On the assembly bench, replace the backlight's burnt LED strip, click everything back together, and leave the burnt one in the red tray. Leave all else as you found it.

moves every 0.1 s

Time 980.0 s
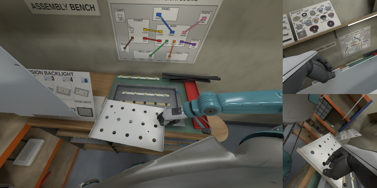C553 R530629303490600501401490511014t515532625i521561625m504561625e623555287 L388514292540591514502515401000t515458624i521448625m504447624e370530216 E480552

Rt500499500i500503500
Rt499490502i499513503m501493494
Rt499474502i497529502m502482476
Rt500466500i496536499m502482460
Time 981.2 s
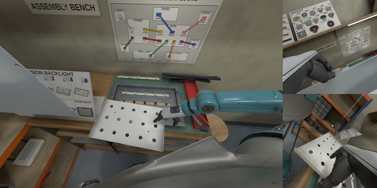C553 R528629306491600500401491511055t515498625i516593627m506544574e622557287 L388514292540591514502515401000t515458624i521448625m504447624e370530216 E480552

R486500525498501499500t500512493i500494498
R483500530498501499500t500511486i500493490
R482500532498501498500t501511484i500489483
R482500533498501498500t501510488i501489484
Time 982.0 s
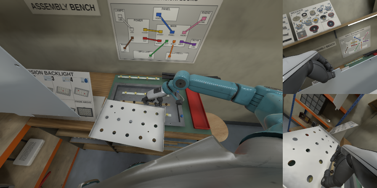C553 R513630332496600494401497514018t517524606i517570608m506544574e604574300 L388514292540591514502515401000t515458624i521448625m504447624e370530216 E480552

R482500533498501499500t500499500i500496500
R482501532498502498500e471505519
R483502531t500503500i500498500
R486506525499501498500t500502500
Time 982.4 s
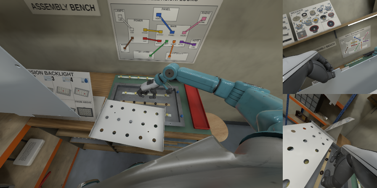C553 R506631345498600491401499516016t517524606i517567608m506543574e592577308 L388514292540591514502515401000t515458624i521448625m504447624e370530216 E480552

R492513514t501503499i501496498m500500499
R497516506t500501500i500499500m499500500
R499517502t500502499i500498499m500500499
R500516500t500501501i499502501m500500501
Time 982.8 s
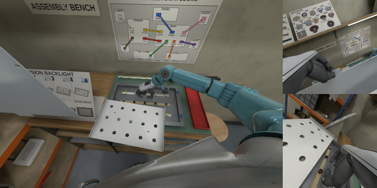C553 R504637348499600491401501516012t517527606i518565607m506543574e586580309 L388514292540591514502515401000t515458624i521448625m504447624e370530216 E480552

R500515500
R500514500
R500514500
R500510499
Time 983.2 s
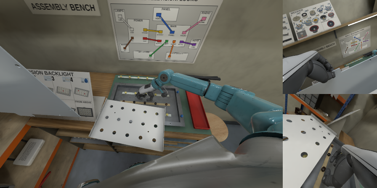C553 R504643348499600491401501517013t517527607i517567608m506543575e585582308 L388514292540591514502515401000t515458624i521448625m504447624e370530216 E480552

R500504500
R500501500
Lt504473487i499520490m500508497
hold
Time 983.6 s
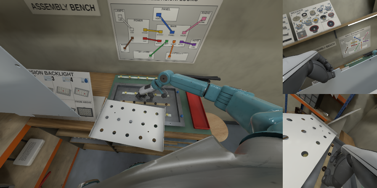C553 R504644348499600491401501516013t517527607i517567608m506543575e584583308 L388514292540591514502515401000t515458624i520448625m504447625e370530216 E480552

R500501500
R500506499
R500512499
R501516498501500500500
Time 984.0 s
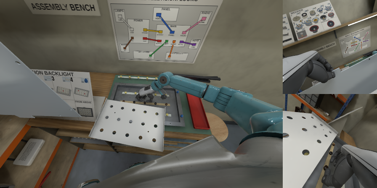C553 R504646348499600491401500516013t517527607i517567608m506543575e584584308 L388514292540591514502515401000t515458624i520448625m504447625e370530216 E480552

R501515498
R500509499
R500503500
hold
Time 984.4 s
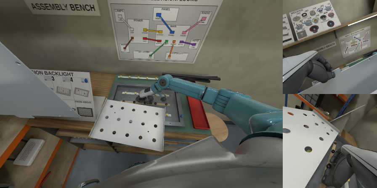C553 R504650347499600492401500516013t517527607i517567608m506543575e583585307 L388514292540591514502515401000t515458624i520448625m504447625e370530216 E480552

hold
Rt501505500i501495500 Lm501508495
hold
hold
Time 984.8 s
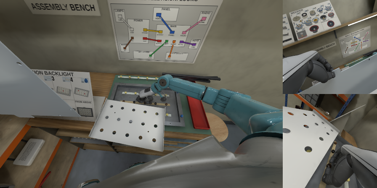C553 R504650347499600492401500516008t518530607i518563608m506543575e583585307 L388514292540591514502515401000t515458624i520448625m504447625e370530216 E480552

Rt500499500i501495500
Rt499497500i500495500
Ri500495500
Rt500498500i500495500
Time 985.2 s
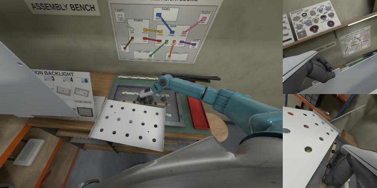C553 R504650347499600492401500516007t517528607i518558608m506543575e583585307 L388514292540591514502515401000t515458624i520448625m504447625e370530216 E480552

Ri500495500
Rt500503499i500498499m500500499
Rt501509497i502494496m500500497
Rt501514494i502489492
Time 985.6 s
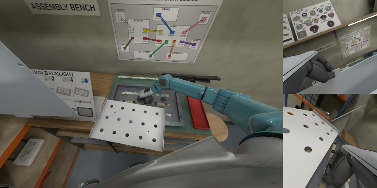C553 R504650347499600492401500516004t518531606i519557608m506543573e583585307 L388514292540591514502515401000t515458624i520448625m504447625e370530215 E480552

Rt501513494i502488492m500500497
R500500499t501514493i501485491m500500497
R500498499m500500497
R500496500m500500497
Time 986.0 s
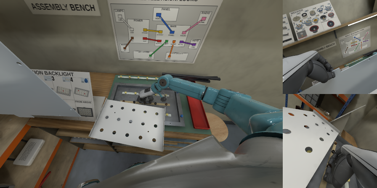C553 R504650347499600492401500516003t516533607i518557609m506543569e583585307 L388514292540591514502515401000t515458624i520448625m504447625e370530216 E480552

R500495501m500500497
R500495502
Rm500500497
hold
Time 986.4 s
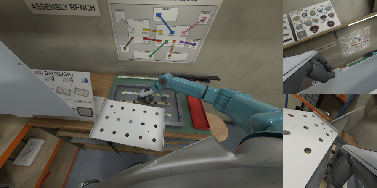C553 R504649347499600492401500516003t516533607i518558609m506544566e584585307 L388514292540591514502515401000t515458624i520448625m504447625e370530216 E480552

Rm500500497
hold
R500499500
R500497500m500501499
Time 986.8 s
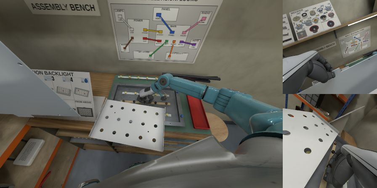C553 R504648347499600492401500516003t516533607i518558609m506544564e584585307 L388514292540591514502515401000t515458624i520448625m504447625e370530216 E480552

R500495501 Lt503474487
R501496508500502500500
R502496516
R502491522500502500500
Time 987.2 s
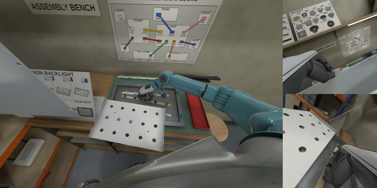C553 R504647351499600492402500518003t518533607i518557609m506544563e583584308 L388514292540591514502515401000t515458623i520448625m504447625e370530216 E480552

R502483524
R501471521
R503463517500501500500
R510466510500504500500
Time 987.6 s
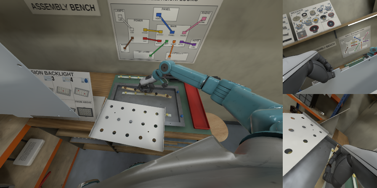C553 R506634360498600492402500520003t518533607i518557609m506544563e581579312 L388514292540591514502515401000t515458623i520448625m504447625e370530215 E480552

R517475503500508500500
R525487499500513500500e530489492
R530496496500517500500
R534500494500519500500
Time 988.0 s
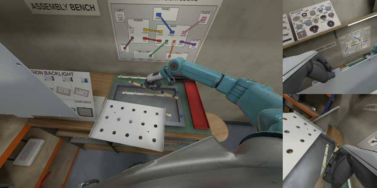C553 R516629359497600493408500540003t519533607i518557609m506544563e592575309 L388514292540591514502515401000t515458623i520448625m504447625e370530215 E480552

R535500494500519500500
R535501494500519500500
R534501494500518500500
R534500494500518500500
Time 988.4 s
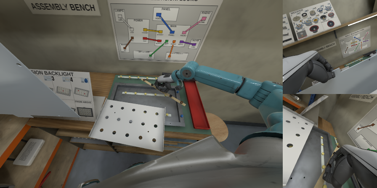C553 R531629357495600494422500563003t519533607i518557609m506544563e606570301 L388514292540591514502515401000t515458623i520448625m504447625e370530216 E480552

R535500495500519500500
R535501494500519500500i504484489m500501500
R535501494500519500500
R535501494499519500500
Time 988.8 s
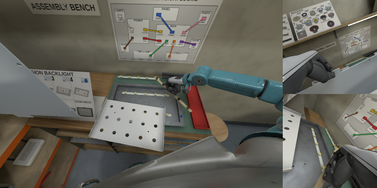C553 R546630355494600496443500582003t519533607i518557609m506545563e616563294 L388514292540591514502515401000t515458623i520448625m504447625e370530216 E480552

R534500494500519500500
R534501494500518500500
R535501494500518500500t500512493
R535501494500519500500
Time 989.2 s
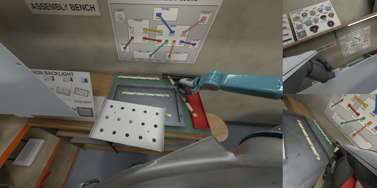C553 R560630353493600498466500594004t519533607i518557609m506545563e622554288 L388514292540591514502515401000t515458623i520448625m504447625e370530216 E480552

R535500495500519500500
R534500494500519500500
R534500494500519500500
R535501494500519500500
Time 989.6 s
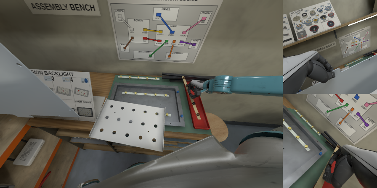C553 R575630351492600500493500600004t518533607i518557609m506545563e625543285 L388514292540591514502515401000t515458623i520448625m504447625e370530216 E480552

R534501494500519500500
R530503495500518500500
R525507496500515500500
R516515497500509500500
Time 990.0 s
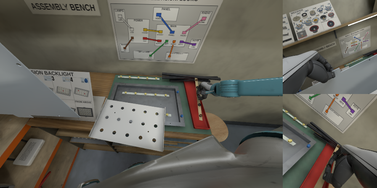C553 R586631349492600502515499599004t518533607i518557609m506545563e626537284 L388514292540591514502515401000t515458623i520448625m504447625e370530216 E480552

R507520498
R502515499
hold
hold
hold
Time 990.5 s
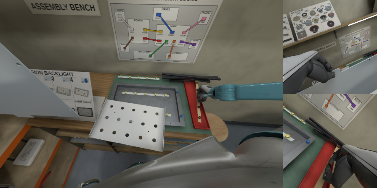C553 R588637349492600502518500598004t518533607i518557609m506545563e626541284 L388514292540591514502515401000t515458623i520448625m504447625e370530216 E480552

R499504501501496500500
R499510502501492500500
R500514501501489499500
R500516501502488499500
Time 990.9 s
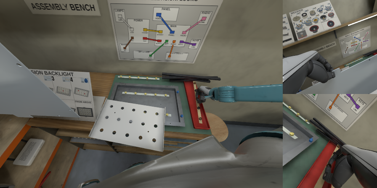C553 R587640349492600502510499599004t518533607i518557609m506545563e626544284 L388514292540591514502515401000t515458623i520448625m504447625e370530216 E480552

R500516500501490500500
R500515500
R500513500500498500500t499512493i504483488
R500512500 Lt502474488
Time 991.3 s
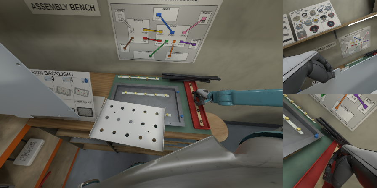C553 R587647350492600502499497600004t518533607i518557609m506545563e625549284 L388514292540591514502515401000t515458623i520448625m504447625e370530216 E480552

R500507500
R500503500
hold
hold
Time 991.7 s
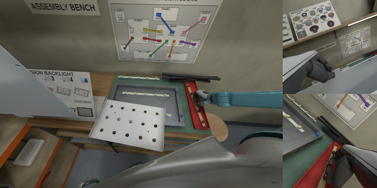C553 R587649350492600502498497600003t517533607i518558609m506545563e625551284 L388514292540591514502515401000t514458624i520448625m504447625e370530216 E480552

hold
Rt500506497i502491495
Rt501500500i500499500
Rt500499500i500501500
